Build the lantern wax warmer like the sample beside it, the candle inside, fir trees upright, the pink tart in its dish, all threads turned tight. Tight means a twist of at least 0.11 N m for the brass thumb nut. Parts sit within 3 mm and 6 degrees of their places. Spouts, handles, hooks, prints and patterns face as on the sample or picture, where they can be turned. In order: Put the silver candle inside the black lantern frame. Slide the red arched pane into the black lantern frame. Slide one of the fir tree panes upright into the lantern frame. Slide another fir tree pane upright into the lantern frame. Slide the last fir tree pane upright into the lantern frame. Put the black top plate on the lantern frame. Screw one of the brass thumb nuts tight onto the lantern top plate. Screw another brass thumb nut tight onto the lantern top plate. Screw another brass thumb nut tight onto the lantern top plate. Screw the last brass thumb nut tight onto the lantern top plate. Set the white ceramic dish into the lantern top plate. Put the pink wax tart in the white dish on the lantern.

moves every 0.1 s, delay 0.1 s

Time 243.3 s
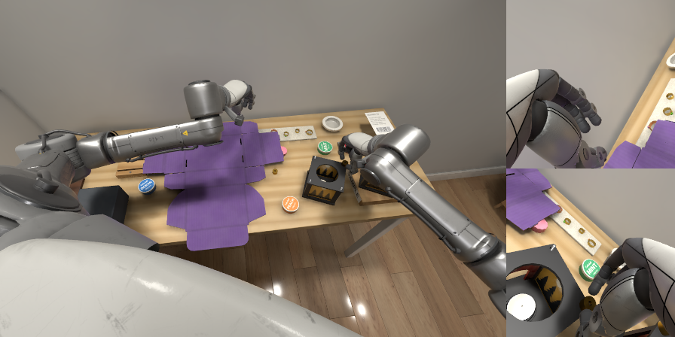C556 R571651355502600499469501595011t517531622i518570624m507547573r489544565e618609253 L493630393511595529452531418027t515471634i526428636m507428635r489456571e394602324 E524556

R501497500500451502500m500500504
R501497500500451502500
R501497500500452501500m500500502r500500501
R499497499499452501500
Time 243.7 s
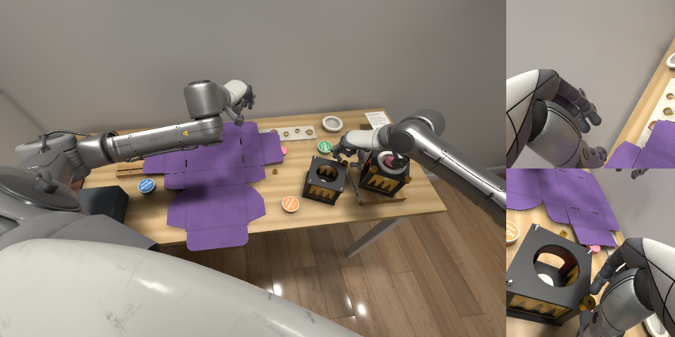C556 R572651355501600500409501542012t516531622i518571624m507546579r489543571e624589267 L493630393511595529452531418027t515471634i526428636m507428635r489456571e394602324 E524556

R498497499499451501500
R498498499499452500500
R499500499499460500500
R499501499499470500500
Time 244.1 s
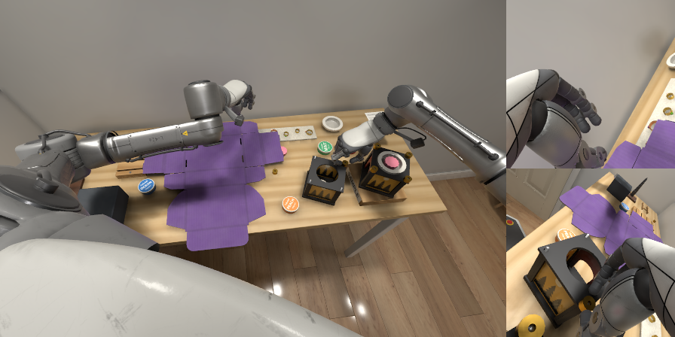C556 R572651355500600501402501479012t516531622i518571624m507547580r489543571e615585280 L493630393511595529452531418027t515471634i526428636m507428635r489456571e394602324 E524556

R500501498499484500500
hold
R501499498500499499500
hold
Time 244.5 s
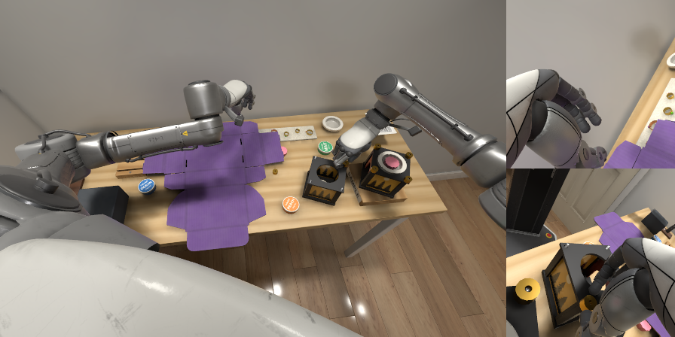C556 R572651355500600500412500453012t516531622i518571624m507547580r489543571e608583287 L493630393511595529452531418027t515471634i526428636m507428635r489456571e394602324 E524556

hold
Re493509499
Re488519498
Re485522498
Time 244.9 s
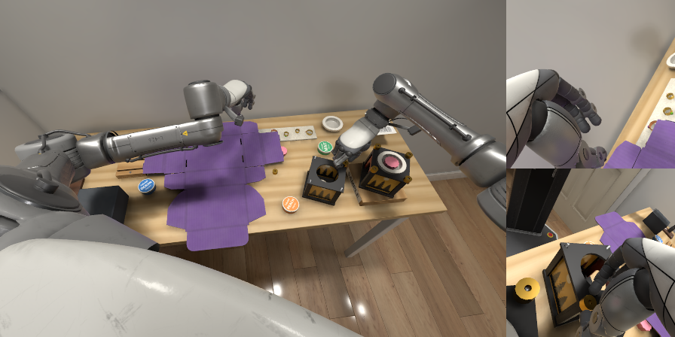C556 R572651355500600500412500453012t516531622i518571624m507547580r489543571e607585287 L493630393511595529452531418027t515471634i526428636m507428635r489456571e394602324 E524556

Re484521498
Re485517500
hold
hold
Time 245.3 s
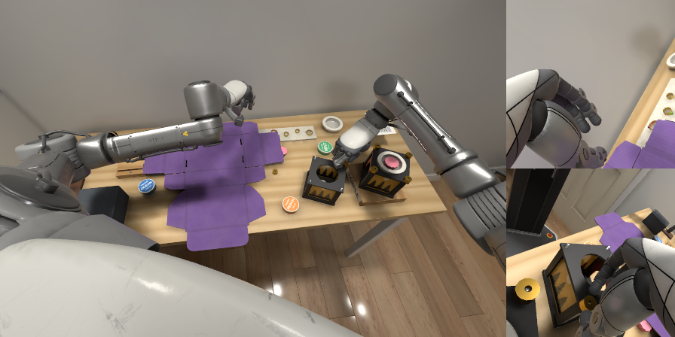C556 R571652355500600500412500453012t516531622i518571624m507547580r489543571e602594285 L493630393511595529452531418027t515471634i526428636m507428635r489456571e394602324 E524556

Ri500499500
R500500499t501504500i501495500
hold
R500499498500501500500t501504500i501495500
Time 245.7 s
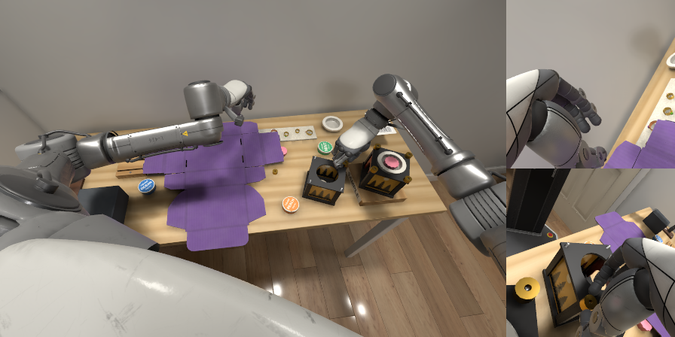C556 R571652355500600500412500453009t517532622i518569624m507547580r489543571e602594285 L493630393511595529452531418027t515471634i526428636m507428635r489456571e394602324 E524556

Rt501504500i500499500
R501499498500502500500t500502500i500498499
R501499498500504500500t501506498i501493497m500500497r500501498
R500499498500507500500t501510497i502489495r500500497
